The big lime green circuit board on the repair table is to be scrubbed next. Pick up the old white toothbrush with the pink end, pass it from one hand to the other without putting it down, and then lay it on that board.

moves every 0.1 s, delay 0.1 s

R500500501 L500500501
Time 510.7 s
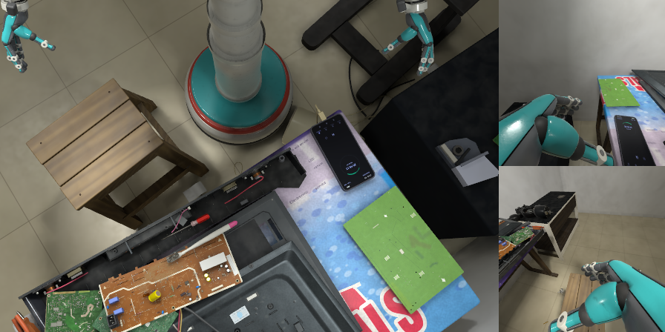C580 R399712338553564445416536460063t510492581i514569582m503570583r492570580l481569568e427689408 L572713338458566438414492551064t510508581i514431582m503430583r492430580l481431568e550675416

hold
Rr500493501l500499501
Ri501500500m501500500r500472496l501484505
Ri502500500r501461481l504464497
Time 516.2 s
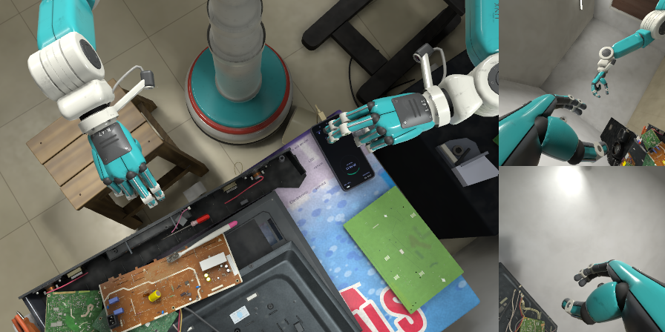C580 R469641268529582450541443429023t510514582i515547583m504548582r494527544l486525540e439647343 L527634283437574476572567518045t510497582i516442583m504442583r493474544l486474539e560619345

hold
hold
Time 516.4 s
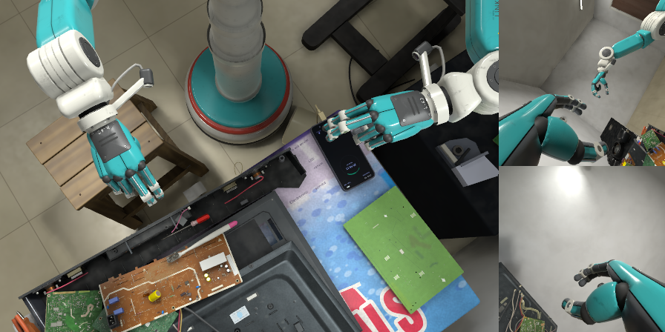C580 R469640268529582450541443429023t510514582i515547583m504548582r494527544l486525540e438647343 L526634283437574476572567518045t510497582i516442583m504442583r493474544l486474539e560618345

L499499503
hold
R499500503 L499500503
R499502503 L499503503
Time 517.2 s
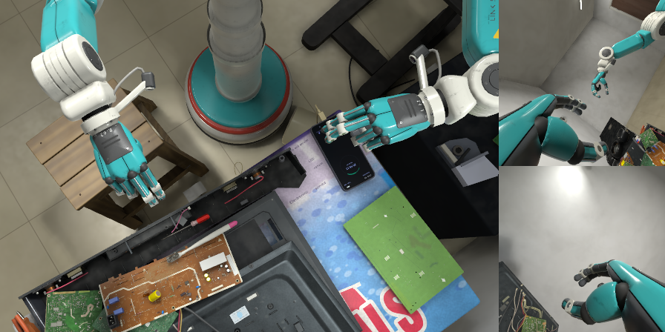C580 R469645268529582450541443429023t510514582i515547583m504548582r494527544l486525540e439652343 L527638283437574476572567518045t510497582i516442583m504442583r493474544l486474539e561623345

R499518503e502519498 L498518503e498519497
R499522503e502521498 L499522503e498521497
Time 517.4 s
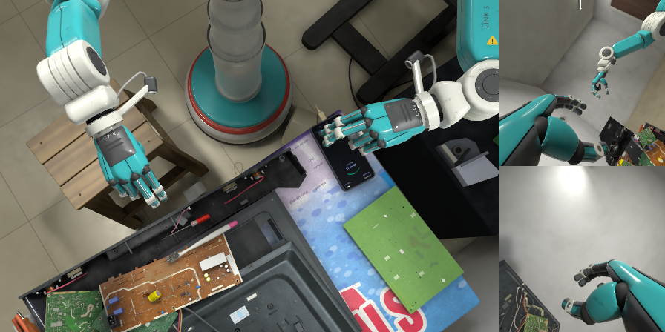C580 R469649268529582450541443429023t510514582i515547583m504548582r494527544l486525540e439656343 L526642283437574476572567518045t510497582i516442583m504442583r493474544l486474539e561627345

R499525503e501523498 L499524503e499522496
R499523503e502522498 L498523503e499522496
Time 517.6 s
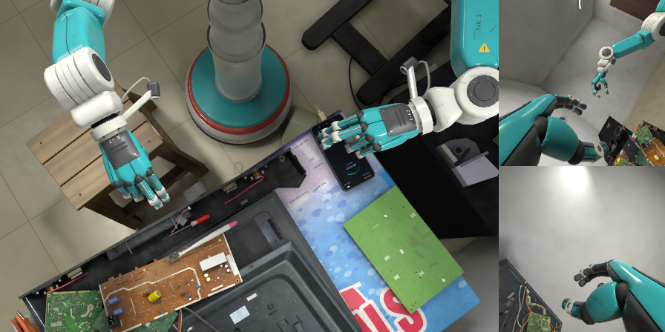C580 R469654268529582450541443429023t510514582i515547583m504548582r494527544l486525540e438662343 L526648283437574476572567518045t510497582i516442583m504442583r493474544l486474539e561631345

R500520502500500500500e502520498 L498519503e498521497
R500520502e502520497 L499519503e498521496
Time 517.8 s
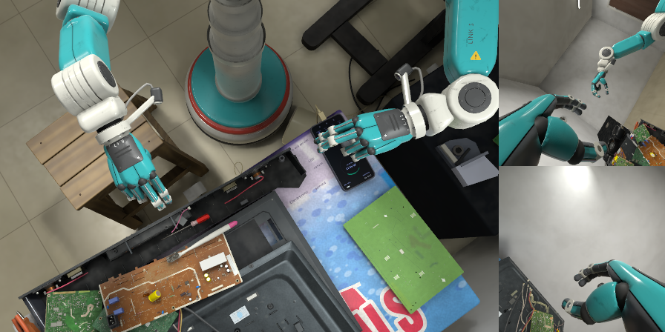C580 R469659268529582450541443429023t510514582i515547583m504548582r494527544l486525540e438667342 L526652283437574476572567518045t510497582i516442583m504442583r493474544l486474539e562635345

R499520503e501521497 L499520502e498522496
R499520503e501521498 L499520502e498522496
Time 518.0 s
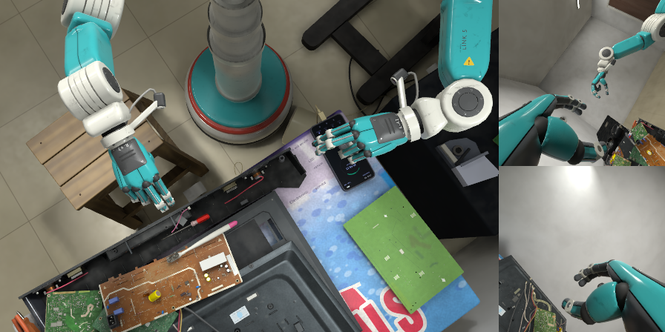C580 R469663268529582451541443429023t510514582i515547583m504548582r494527544l486525540e438672342 L526657283437574476572567518045t510497582i516442583m504442583r493474544l486474539e562640345

R499520503e501521498 L499520503e499521497
R499519502e501520498 L499519503e499520497
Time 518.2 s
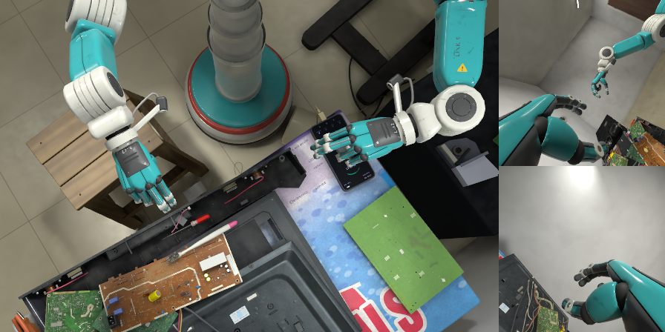C580 R469668268529582450541443429023t510514582i515547583m504548582r494527544l486525540e438676342 L526661283437574476572567518045t510497582i516442583m504442583r493474544l486474539e562644345

R499520502e501520497 L499520503e498521496
R499521502e501522497 L499521502e498522496
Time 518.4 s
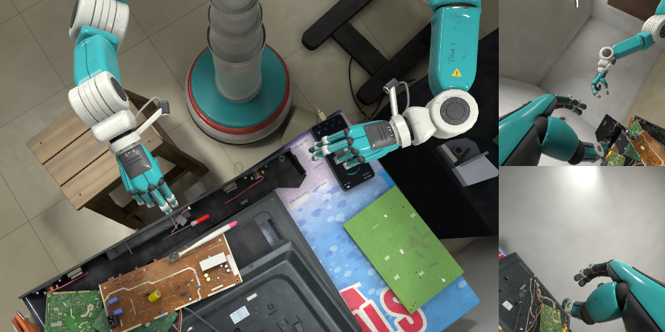C580 R469672268529582450541443429023t510514582i515547583m504548582r494527544l486525540e438681341 L526666283437574476572567518045t510497582i516442583m504442583r493474544l486474539e562648345

R499520503e501522497 L499520502e498522496
R499519503e501521497 L498519502e499522497
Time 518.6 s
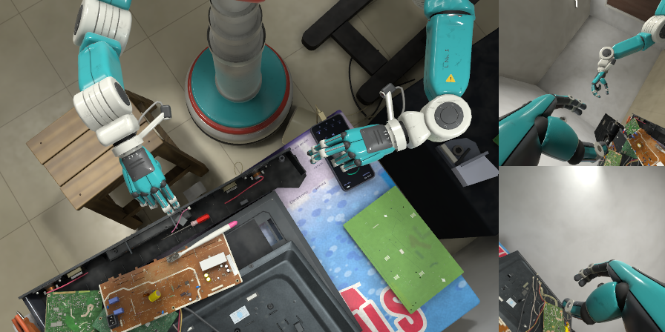C580 R469677268529582450541443429023t510514582i515547583m504548582r494527544l486525540e438686341 L526670283437574476572567518045t510497582i516442583m504442583r493474544l486474539e562653345

R499519502e501520497 L498519503e499521497
R500521502e501521497 L499520503e499521497
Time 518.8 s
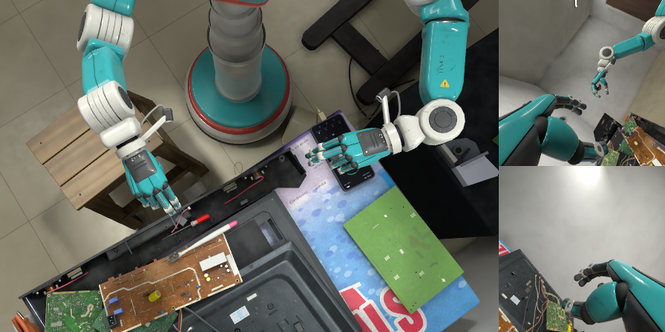C580 R469681268529582450541443429023t510514582i515547583m504548582r494527544l486525540e437691340 L526674283437574476572567518045t510497582i516442583m504442583r493474544l486474539e563657345

R500521502e500522497 L500521502e499522496
R499520502e500522497 L499520502e499522496
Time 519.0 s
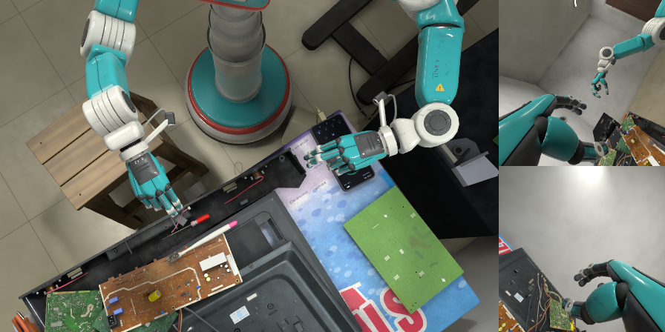C580 R469686268529582450541443429023t510514582i515547583m504548582r494527544l486525540e437696340 L526679283437574476572567518045t510497582i516442583m504442583r493474544l486474539e563662345

R499521502e501522497 L499521502e499522497
R499520503e501521497 L499519503e499521497
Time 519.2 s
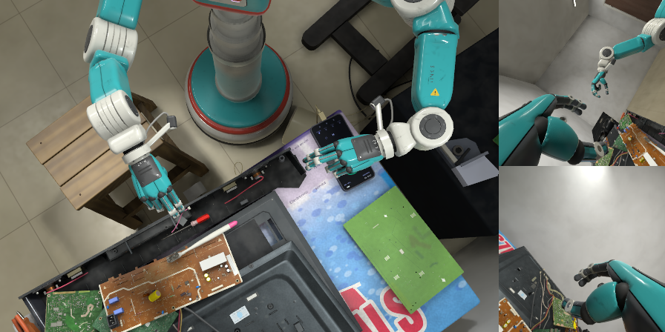C580 R469690268529582450541443429023t510514582i515547583m504548582r494527544l486525540e437701340 L526684283437574476572567518045t510497582i516442583m504442583r493474544l486474539e563666345

R500519503e501520497 L499518503e499520497
R500519502e500520497 L499519502e499520496
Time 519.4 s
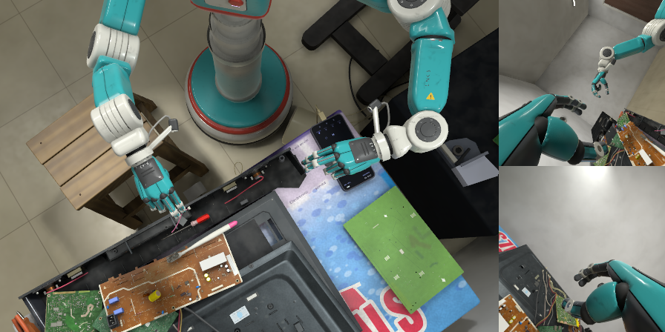C580 R469695268529582450541443429023t510514582i515547583m504548582r494527544l486525540e437706339 L526688283437574476572567518045t510497582i516442583m504442583r493474544l486474539e564671345

R499519502e500520497 L499519502e499520496
R499519502e501520497 L499519502e499520497
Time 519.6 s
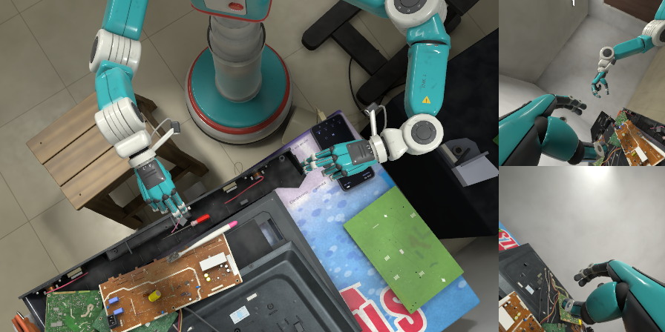C580 R469699268529582450541443429023t510514582i515547583m504548582r494527544l486525540e436710339 L526692283437574476572567518045t510497582i516442583m504442583r493474544l486474539e564675345

R500518502e501519497 L499517503e499519497
R500518502e501519497 L499517503e499519497
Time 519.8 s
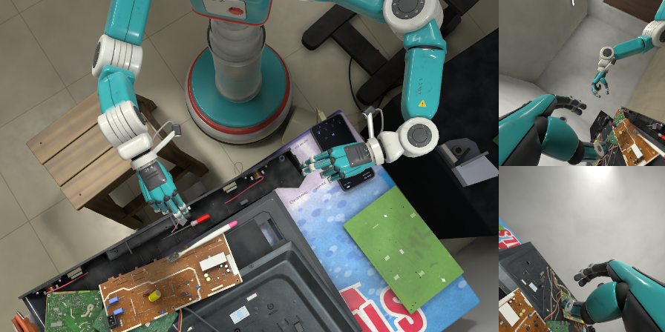C580 R469703268529582450541443429023t510514582i515547583m504548582r494527544l486525540e436715338 L526696283437574476572567518045t510497582i516442583m504442583r493474544l486474539e564679345

R499518502e500519497 L499518502e499520496
R499518502e500520497 L499519502e499520496
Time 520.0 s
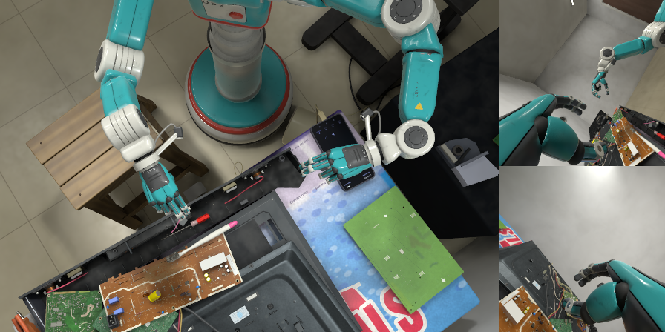C580 R469707268529582450541443429023t510514582i515547583m504548582r494527544l486525540e436719338 L526700283437574476572567518045t510497582i516442583m504442583r493474544l486474539e565683345

R499518502e500520496 L499518502e499520496
R499519502e500521496 L499519502e499521497
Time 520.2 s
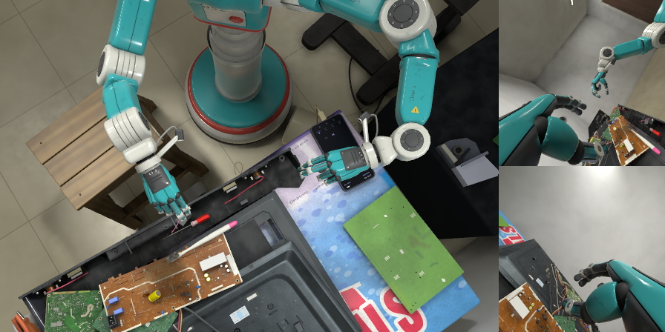C580 R469711268529582450541443429023t510514582i515547583m504548582r494527544l486525540e436724337 L526704283437574476572567518045t510497582i516442583m504442583r493474544l486474539e565687345

R499521502e500522496 L499520502e500522497
R500521502e500522497 L499520503e500521497
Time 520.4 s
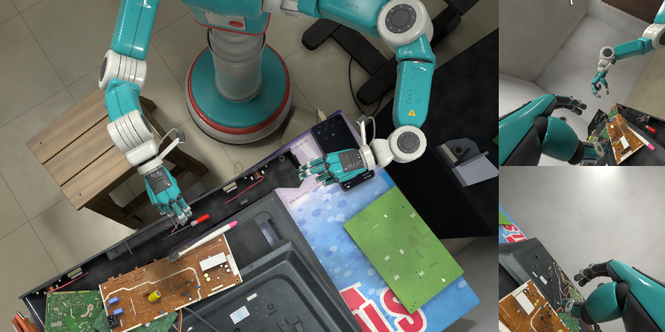C580 R469715268529582450541443429023t510514582i515547583m504548582r494527544l486525540e435729337 L526709283437574476572567518045t510497582i516442583m504442583r493474544l486474539e565692345

R500518502e500520496 L499518503e499520497
R499519502e500521496 L499519502e499521496
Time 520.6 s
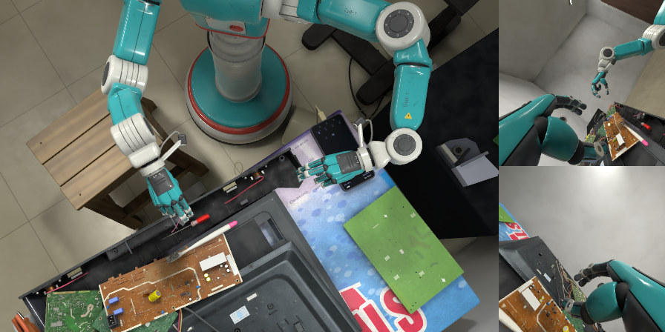C580 R469720268529582450541443429023t510514582i515547583m504548582r494527544l486525540e435734336 L526713283437574476572567518045t510497582i516442583m504442583r493474544l486474539e566696345

R499520502e500522496 L499520502e500522496
R499520502e500522496 L499520502e500521497
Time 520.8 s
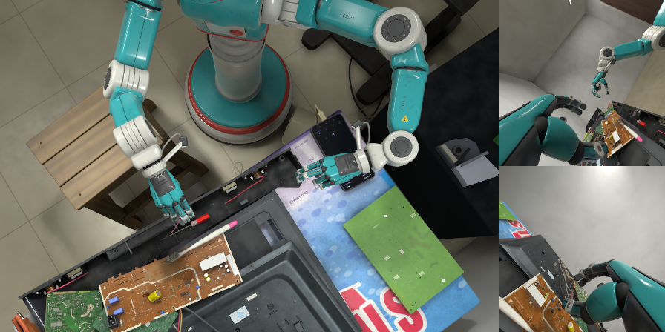C580 R469724268529582451541443429023t510514582i515547583m504548582r494527544l486525540e435739336 L526717283437574476572567518045t510497582i516442583m504442583r493474544l486474539e566701345

R499519502e500521496 L500519503e500521497
R499519502e500521496 L499518503e500521497
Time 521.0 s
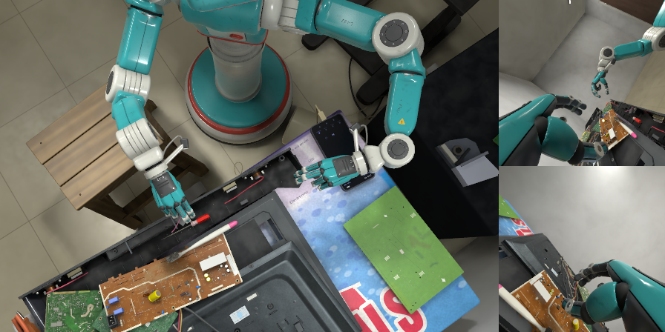C580 R469728268529582450541443429023t510514582i515547583m504548582r494527544l486525540e434744335 L526722283437574476572567518045t510497582i516442583m504442583r493474544l486474539e566705345

R500519502e500522496 L499519502e500521497
R500519502e500522496 L499519502e500521497
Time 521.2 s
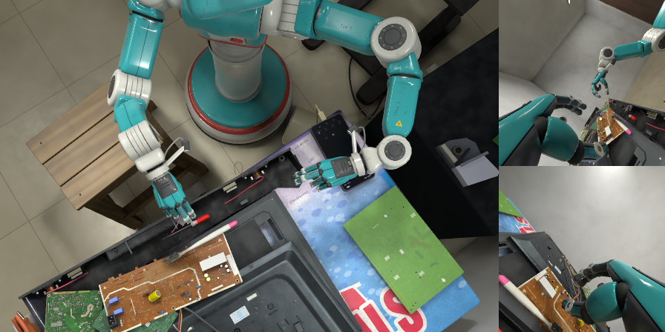C580 R469733268529582450541443429023t510514582i515547583m504548582r494527544l486525540e434748334 L526726283437574476572567518045t510497582i516442583m504442583r493474544l486474539e567710345

R500518502e500521496 L499517503e500520497
R499515502e500518495 L500514503e499519497
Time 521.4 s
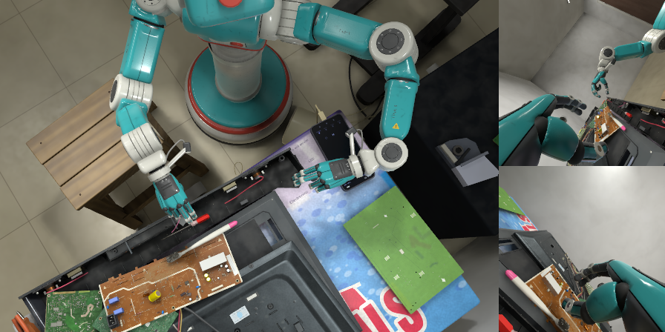C580 R469737268529582450541443429023t510514582i515547583m504548582r494527544l486525540e434753334 L526730283437574476572567518045t510497582i516442583m504442583r493474544l486474539e567714345

R499511502e500515495 L500511503e499517497
R500507502e501511496 L499508503e499512497
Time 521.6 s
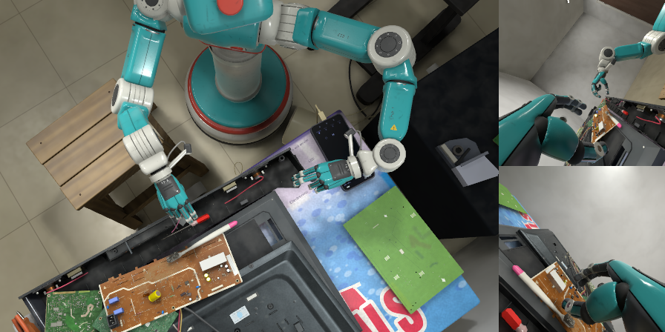C580 R469739268529582450541443429023t510514582i515547583m504548582r494527544l486525540e433757333 L526732283437574476572567518045t510497582i516442583m504442583r493474544l486474539e567718345

R500504502e501506498 L499505503e498506497
hold
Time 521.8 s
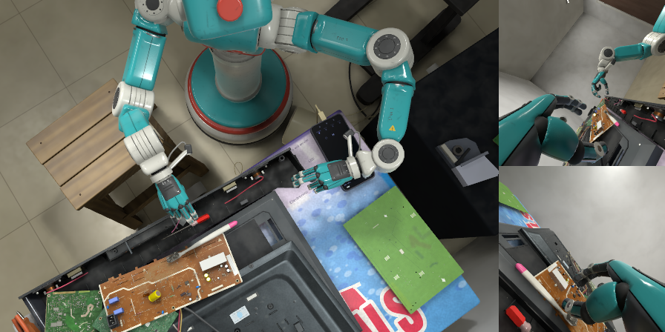C580 R469740268529582450541443429023t510514582i515547583m504548582r494527544l486525540e433758332 L526734284437574476572567518045t510497582i516442583m504442583r493474544l486474539e567719346

hold
hold
hold
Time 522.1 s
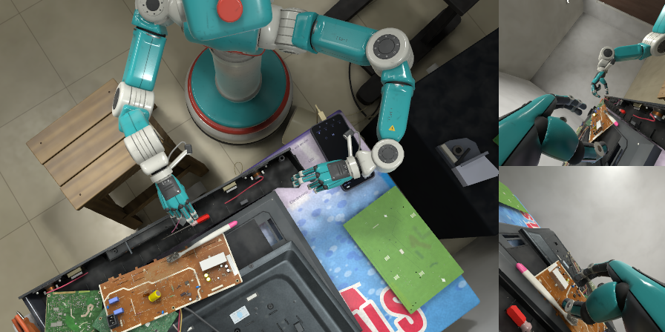C580 R469740268529582450541443429023t510514582i515547583m504548582r494527544l486525540e433758332 L526734284437574476572567518045t510497582i516442583m504442583r493474544l486474539e567719346

R501503499501500501500
R503507495503500502500e502495498 L499499502
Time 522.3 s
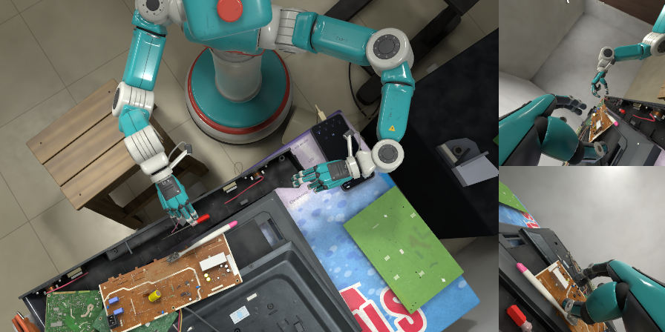C580 R469741268528582451541443429023t510514582i515547583m504548582r494527544l486525540e434758332 L526734284437574476572567518045t510497582i516442583m504442583r493474544l486474539e567719346

R505512489505500503500e503490496
R506516484507500503500
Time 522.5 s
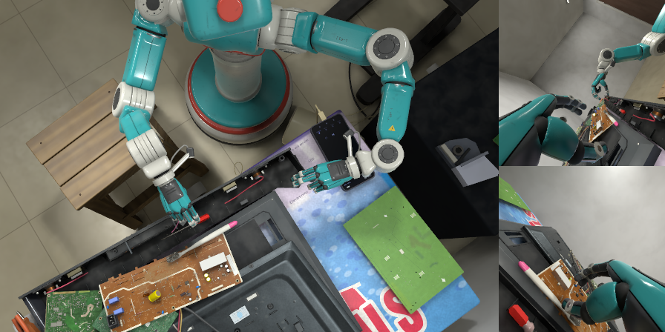C580 R471743266527585454543447427023t510514582i515547583m504548582r494527544l486525540e434756331 L526734284437574476572567518045t510497582i516442583m504442583r493474544l486474539e567719345

R508519482508500504500
R508521483508500505500
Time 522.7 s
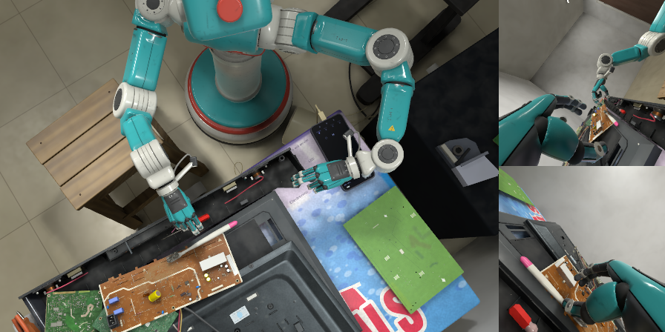C580 R472747261524588459544453424023t510514582i515547583m504548582r494527544l486525540e437753330 L526734284437574476572567518045t510497582i516442583m504442583r493474544l486474539e567719345

R507520486506500504500
R505517490503500502500
